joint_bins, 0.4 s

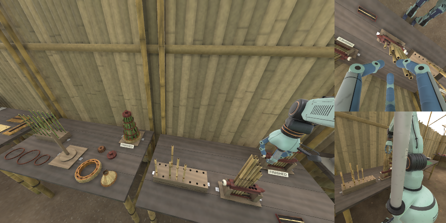R joints 22 17 94 3 65 -113, 453 -179 394, -1 1 -100, 0 100 1, 32, tips 0 -24 146, 21 12 147, -20 12 146. Torso joints 303. Base. Head 11 34. Camera 58 226 854, 82 16 -56, 19 -98 0

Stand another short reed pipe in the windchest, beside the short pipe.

93 109 148 125 124 178 57 128 128 128 128 128 128 128 128 128 128 128 128 128 128 128
